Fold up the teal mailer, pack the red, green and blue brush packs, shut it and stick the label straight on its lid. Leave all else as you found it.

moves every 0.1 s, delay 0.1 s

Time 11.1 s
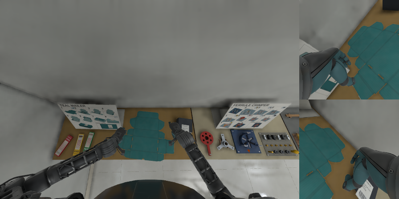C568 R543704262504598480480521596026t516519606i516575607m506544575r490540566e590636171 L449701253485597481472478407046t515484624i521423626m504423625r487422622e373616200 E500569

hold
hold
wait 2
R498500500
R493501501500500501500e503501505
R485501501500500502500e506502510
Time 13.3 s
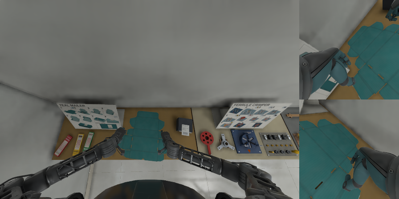C568 R530723246500598479487521597026t516519606i516575607m506544575r490540566e614630210 L449700253485597481472478407046t515484624i521423626m504423625r487422622e373615200 E500569

R519510493500502498500e508492510
R512506496500501499500e505495506
Re502498503
R501501499
hold
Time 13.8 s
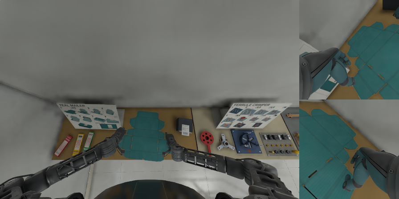C568 R537726244502598480490520597026t516519606i516575607m506544575r490540566e617627213 L449700253485597481472477407046t515484624i521423626m504423625r487422622e373615200 E500569

hold
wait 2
L501503500
L502508500e501502507
L503515500500500499500e500502514
L501521502e500501520
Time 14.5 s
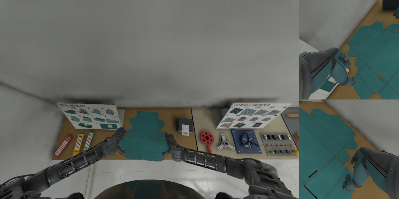C568 R537726243502598480490521597026t516519606i516575607m506544575r490540566e616627213 L449702253485597481472477407046t515484624i521423626m504423625r487422622e373615202 E500569

L499527501e501502522
L497529501e501501524
L493529501e500499525
L489526502e500497523
L487522502500500501500e500497519
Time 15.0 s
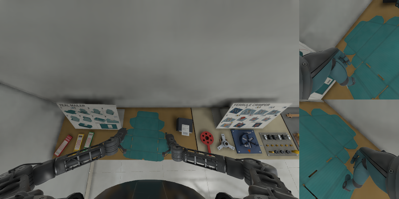C568 R537726243502598480490520597026t516519606i516575607m506544575r490540566e616627213 L447716254486597481472478407046t515484624i521423626m504423625r487422622e374615214 E500569

L489516502e500498514
L493510501e500499509
hold
hold
hold
